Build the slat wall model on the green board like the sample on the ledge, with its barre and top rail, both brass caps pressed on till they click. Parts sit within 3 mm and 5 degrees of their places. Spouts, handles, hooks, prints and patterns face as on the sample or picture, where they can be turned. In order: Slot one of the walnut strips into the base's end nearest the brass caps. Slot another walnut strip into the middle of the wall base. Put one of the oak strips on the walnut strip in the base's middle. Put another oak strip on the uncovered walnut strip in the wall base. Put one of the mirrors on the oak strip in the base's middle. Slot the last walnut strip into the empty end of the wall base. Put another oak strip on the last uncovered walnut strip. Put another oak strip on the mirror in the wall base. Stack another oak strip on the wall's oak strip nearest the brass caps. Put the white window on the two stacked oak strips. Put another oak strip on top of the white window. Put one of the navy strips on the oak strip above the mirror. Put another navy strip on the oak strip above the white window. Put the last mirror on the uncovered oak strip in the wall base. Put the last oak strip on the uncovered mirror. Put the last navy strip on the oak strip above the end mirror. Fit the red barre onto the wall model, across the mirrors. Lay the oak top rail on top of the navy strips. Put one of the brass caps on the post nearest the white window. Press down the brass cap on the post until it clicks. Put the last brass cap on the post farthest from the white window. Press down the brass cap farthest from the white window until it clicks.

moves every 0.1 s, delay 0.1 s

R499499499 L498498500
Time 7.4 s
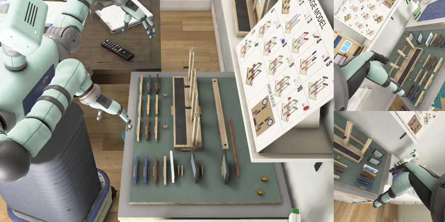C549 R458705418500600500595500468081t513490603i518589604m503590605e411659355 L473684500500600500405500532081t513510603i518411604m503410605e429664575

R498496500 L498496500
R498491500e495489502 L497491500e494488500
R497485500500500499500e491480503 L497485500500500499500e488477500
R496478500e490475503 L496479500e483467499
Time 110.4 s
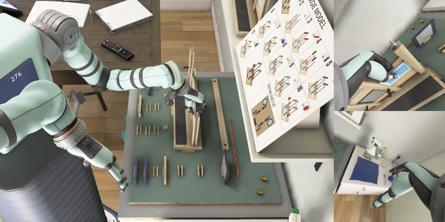C549 R465661348500600500585500447081t513490603i518589604m503590605e392607307 L524739457501600499400501497007t513470605i518451606m504450606e438724485

L499487500t500508499i500492499m500492499e505498502
L496481500m500494499e506498501
L486482496m500496500e498502496
L475489491500501500500i500498500e487506493
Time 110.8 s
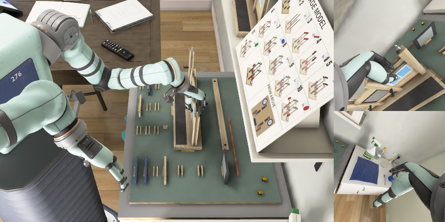C549 R465661348500600500585500447081t513490603i518589604m503590605e392607307 L523735458501600499400501497018t513476604i518445605m504444605e439724485

L466503485e475508494
L463515478501501500500e468508494
L468522469e473507491
L477524462500501501500e483505489
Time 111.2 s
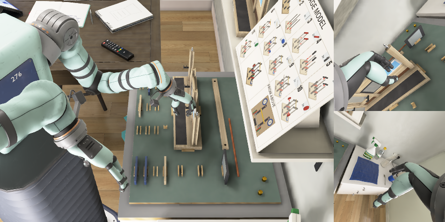C549 R465661348500600500585500447081t513490603i518589604m503590605e392607307 L508737449501600500400501498022t513478604i518443605m504443605e426727482

L483525458e495502494
L485526457e500501493
L486526457500501500500e504501492
L487526458e508501492
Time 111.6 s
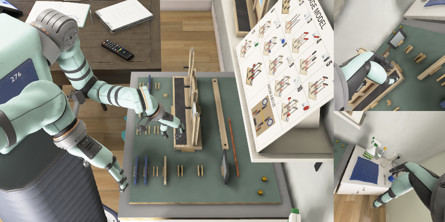C549 R465661347500600500585500447081t513490603i518589604m503590605e392607307 L502747433500600500400500499022t513478604i518443605m504443605e425728479

L488525463e507501489
L490522470499501501500e507501491
L494513483e507499496
L498505494
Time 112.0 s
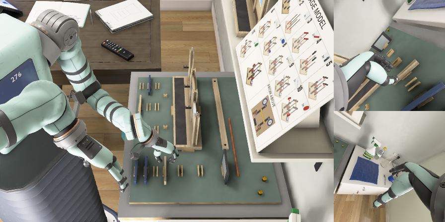C549 R465661347500600500585500447081t513490603i518589604m503590605e392607307 L496760416500600500400500500022t513478604i518443605m504443605e428729475

hold
hold
hold
hold
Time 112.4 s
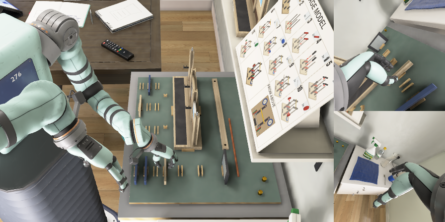C549 R465661348500600500585500447081t513490603i518589604m503590605e392607307 L496761415500600500400500500022t513478604i518443605m504443605e428728475

hold
hold
L500499501
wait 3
L499505500t500496501i500505500m500505500
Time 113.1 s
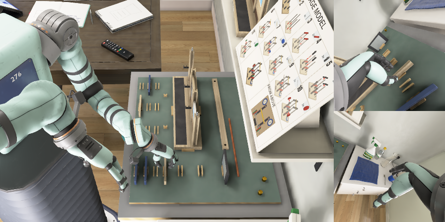C549 R465661348500600500585500447081t513490603i518589604m503590605e392607307 L496761415500600500400500500022t513478604i518443605m504443605e429728475

L500512499
L500512499t500496500i500506500m500505500
L499509500t500494500i500506500m500505500
Lt500494500i500506500m500505500
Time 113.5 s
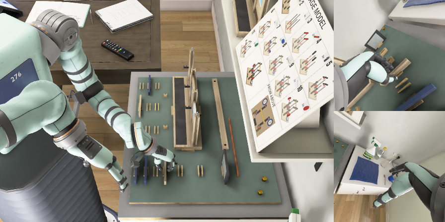C549 R465661347500600500585500447081t513490603i518589604m503590605e392607307 L497766415500600500400500500012t513474605i518450606m504449605e429728475

Li500506500m500505500
Lt500495500i500506500m500506500
Lt500499499i500501499m500506499
Lt500493498i500505498m500502499
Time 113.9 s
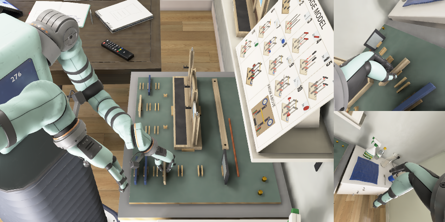C549 R465661347500600500585500447081t513490603i518589604m503590605e392607307 L496766415500600500400500500005t513471605i518454607m504454606e429728476

L499498500t501488496i499508497m500502498
L499491500t501483494i499510496m500503497
L500483501t501485494m500504497
L503475508t501485495i499511496m500506498
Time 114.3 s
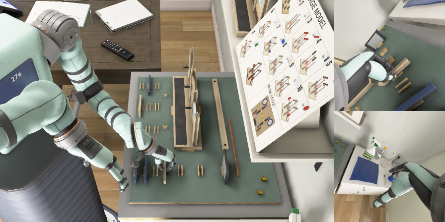C549 R465661348500600500585500447081t513490603i518589604m503590605e392607307 L497763415500600500400500500003t513469604i518454606m504453605e429728475

L507468516501499500500m500506498e503499503
L510463523502499500500t502486495e506499504
L513461528502500500500
L514461530502500500500
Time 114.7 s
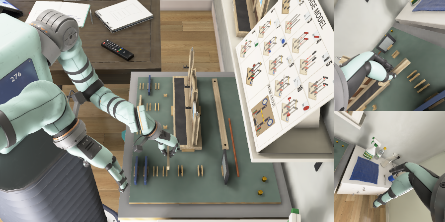C549 R465661347500600500585500447081t513490603i518589604m503590605e392607307 L501748424500600501400500500003t513469605i517454606m503454606e430728476

L514460530502500499500
L514460530502500499500e514497499
L515461529502500500500e518496496
L516463529502500500500e521496493
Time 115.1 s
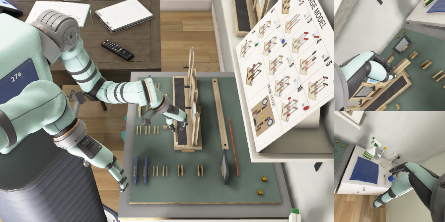C549 R465661348500600500585500447081t513490603i518589604m503590605e392607307 L508731438500600504400500500003t513469605i517454606m503454606e436727475

L518464530502500500500e525495493
L521465531502500500500e529492494
L524467530502500500500e530489496
L523473528
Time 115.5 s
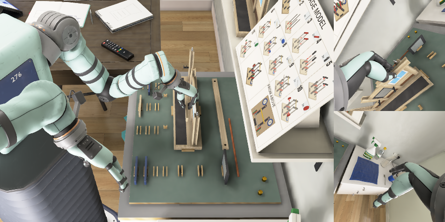C549 R465661348500600500585500447081t513490603i518589604m503590605e392607307 L516718449500600505400500501003t513469605i517454606m503454606e445725473

L519480524
L511488515501499499500
L503495506
L499498501
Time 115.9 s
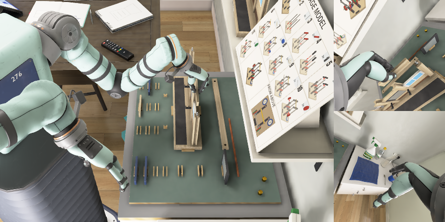C549 R465661348500600500585500447081t513490603i518589604m503590605e392607307 L524711458500600506400500500003t513469605i517454606m503454606e454720474

L499498500501500500500
hold
hold
hold
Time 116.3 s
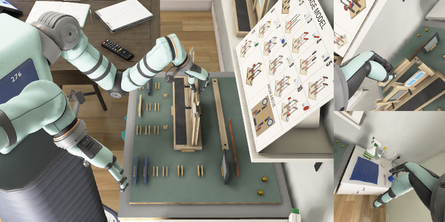C549 R465661348500600500585500447081t513490603i518589604m503590605e392607307 L524711458500600507400500500003t513469605i517454606m503454606e454720474

hold
L498499499
hold
L498498500
L498498500
hold
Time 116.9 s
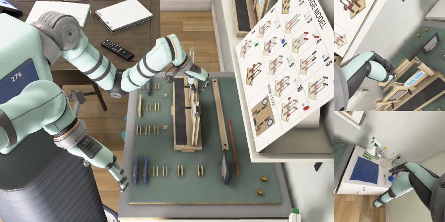C549 R465661348500600500585500447081t513490603i518589604m503590605e392607307 L524711458500600507400500500003t513469605i517454606m503454606e454720474

hold
L499506500499500500500
L499514499498500499500
L499517499498501499500
L499516500498501500500
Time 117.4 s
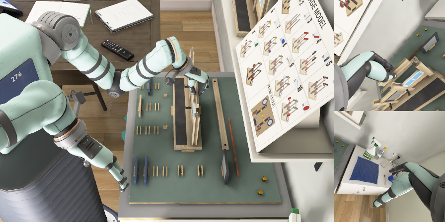C549 R465661348500600500585500447081t513490603i518589604m503590605e392607307 L524716458500600506400500500003t513469605i517454606m503454606e450721478

L499512500
L499509499
L499506498
L498504498
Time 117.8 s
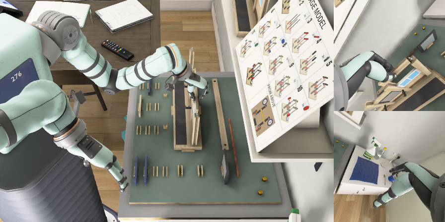C549 R465661348500600500585500447081t513490603i518589604m503590605e392607307 L524722457500600504400500501003t513469605i517454606m503454606e447722480

L498504499498500499500
L499504501497500499500
L499505502496500500500
L499506502495500500500
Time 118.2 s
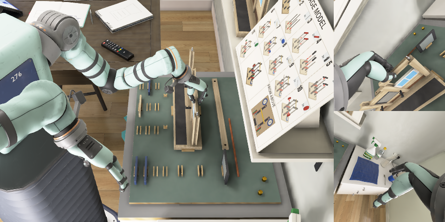C549 R465661348500600500585500447081t513490603i518589604m503590605e392607307 L524724457501600501400501501003t513469605i517454606m503453606e445723482

hold
hold
hold
L498503500
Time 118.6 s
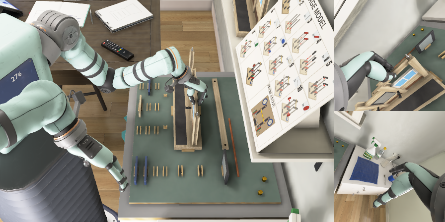C549 R465661348500600500585500447081t513490603i518589604m503590605e392607307 L524726458500600497400500501003t513469605i517454606m503454606e444723483

L498508500499500501500t501486495i500512495m501506497
L499512500499500502500
L499515500
L499511500
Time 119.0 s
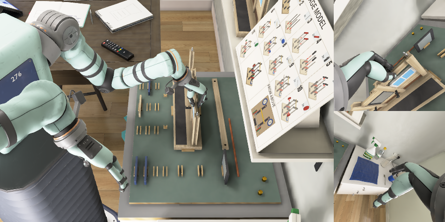C549 R465661348500600500585500447081t513490603i518589604m503590605e392607307 L524731458499600497400499501003t513469605i519455606m504454606e442723483

L499505500
hold
hold
hold
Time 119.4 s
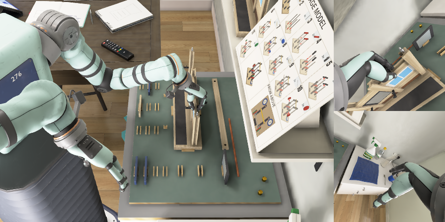C549 R465661348500600500585500447081t513490603i518589604m503590605e392607307 L524733458499600497400499501003t513469605i519455606m504454605e441724484

L498499500t500493498i499505498m500503499
Lt499500500i500501500m500501500
Lt500501500i500499500m500499500
Lt500502500i500499500m500498500
L499497500t500502500i500498500m500498500
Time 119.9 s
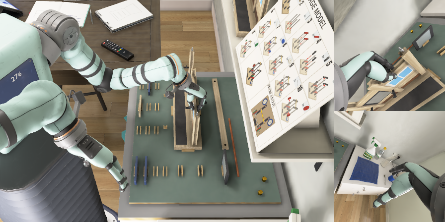C549 R465661348500600500585500447081t513490603i518589604m503590605e392607307 L524733458499600497400499501006t513471605i519453606m504453606e441724484

L499494500t500503500i500497500m500497500
L499486499t500507500i500490499m500492500
L497480498i499491499
L487483494t500504499
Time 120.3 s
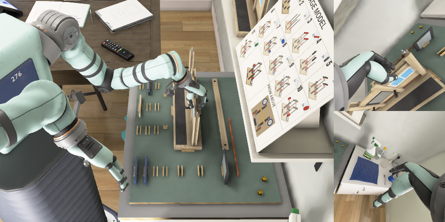C549 R465661348500600500585500447081t513490603i518589604m503590605e392607307 L524730458499600497400499501016t513476605i519447606m504447606e442723483

L475489488i499498500m499497500e490505494
L465501482501500500500
L461512476
L463519471
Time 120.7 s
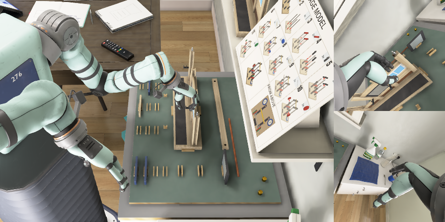C549 R465661348500600500585500447081t513490603i518589604m503590605e392607307 L510729450499600498400499501022t513478604i518443606m503443606e433727480

L468524469501500500500e472505500
L471526468e480501508
L471527467500500500500e482501505
L471527467500499500500e483501500
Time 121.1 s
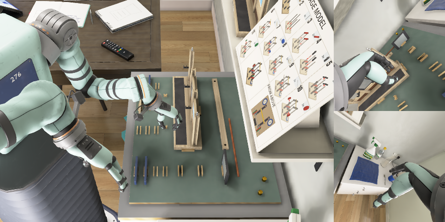C549 R465661347500600500585500447081t513490603i518589604m503590605e392607307 L497741436500600499400500500022t513478604i518443606m503443606e423728481

L472526467e491500502
L472526467500500500500e493500501
L472527469e492501495
L476526472500500500500e499500498
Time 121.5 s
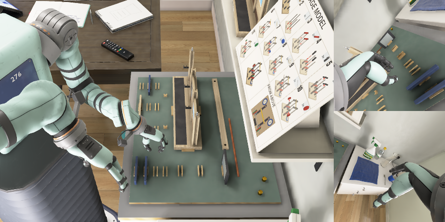C549 R465661348500600500585500447081t513490603i518589604m503590605e392607307 L485753422500600500400500499022t513478604i518443606m503443606e418728480

L481523478e504500500
L488514488e503500499
L495505496
L499501500
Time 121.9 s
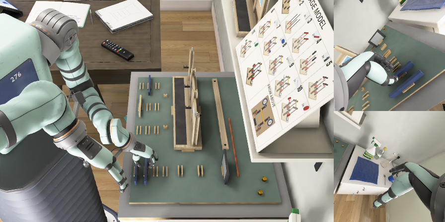C549 R465661347500600500585500447081t513490603i518589604m503590605e392607307 L479760415500600500400500499022t513478604i518444606m503443606e419728480

hold
hold
L499498500
L499499500t500498501i500504500m500504500
L500505500t500496501i500506500m500506500
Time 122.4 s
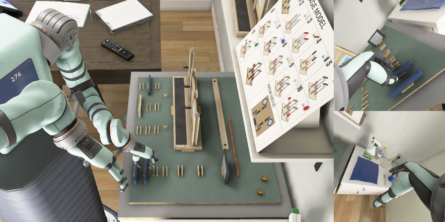C549 R465661347500600500585500447081t513490603i518589604m503590605e392607307 L479761415500600500400500499022t513478604i518444606m503444606e419728480

L501512500t500496500m500506499
L500512500t500494500i500506500m500506500
L499509501t500494500i500506500m500506500
L499504501i500506500m500505500
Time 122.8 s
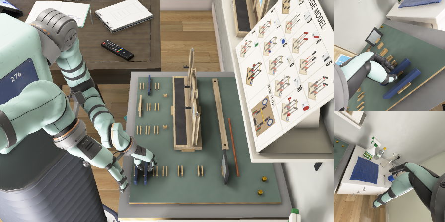C549 R465661347500600500585500447081t513490603i518589604m503590605e392607307 L479766415500600500400500499008t513472605i518451606m503451606e420728481

L499500500t500495500i500507500m500506500
Lt500497499i499503499m500502499
Lt500492497i499506497m500503498
Lt501487495i499508496m501504497
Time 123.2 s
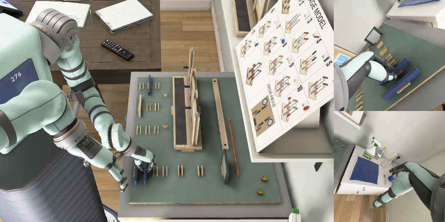C549 R465661347500600500585500447081t513490603i518589604m503590605e392607307 L479766415500600500400500499005t513471605i518454606m503453606e420728481

L498497500t501485494i499509496m501505497
L499490500
L500483502t501487495i499510496
L505478512
